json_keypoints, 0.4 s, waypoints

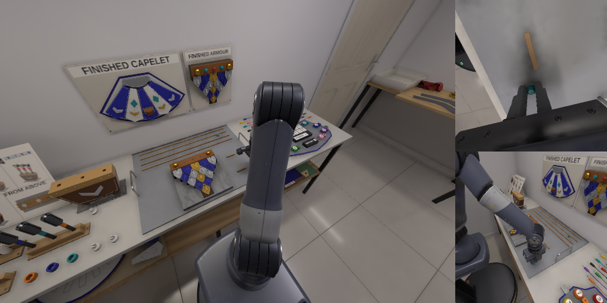R 397 -252 24, 0 1 -100, 100 1 0, 17. Base. Camera 12 114 675, 61 -33 -72, -48 -88 0
{"arm": {"points": [397.8, -253.1, 144.2, 378.8, -252.4, 24.3, 416.2, -252.1, 24.2]}, "base": [0.0, 0.0, 0.000]}

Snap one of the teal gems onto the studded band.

{"arm": {"points": [405.5, -243.0, 161.6, 390.8, -242.8, 41.7, 419.5, -241.4, 41.6]}, "base": [-0.1, -0.1, 0.000]}
